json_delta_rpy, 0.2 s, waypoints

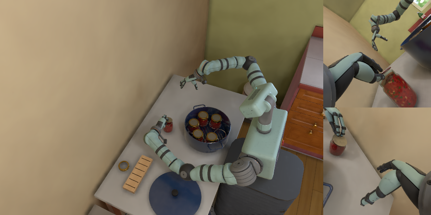R 558 -263 1043, 0 0 -100, 97 26 0, 81, tips 13 -11 103, 18 89 104, 3 89 105. L 605 -14 951, 0 -69 -72, -5 72 -69, 8, tips 13 -29 105, 18 -48 106, 3 -51 105. Base. Camera 105 937 2345, 32 -57 -76, -90 -44 -4

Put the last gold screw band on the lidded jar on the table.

{"right": {"position": {"x": -0.4, "y": 0.6, "z": -0.3}, "rotation": {"roll": -0.2, "pitch": 0.1, "yaw": -0.1}, "thumb": {"thumb_x": 0.1, "thumb_y": -0.2, "thumb_z": -0.1}, "index": {"index_x": 0.0, "index_y": 0.7, "index_z": -0.5}, "middle": {"middle_x": 0.3, "middle_y": 0.5, "middle_z": -0.3}}, "left": {"position": {"x": -0.3, "y": 12.6, "z": 3.7}, "rotation": {"roll": 6.7, "pitch": -0.1, "yaw": 0.2}, "grip": 0.69, "thumb": {"thumb_x": 0.0, "thumb_y": 25.0, "thumb_z": -0.8}, "index": {"index_x": 0.0, "index_y": -26.1, "index_z": -1.0}, "middle": {"middle_x": 0.0, "middle_y": -26.4, "middle_z": 0.1}}, "base": {"forward": 0.4, "left": -0.5, "turn_left": 0.0}}
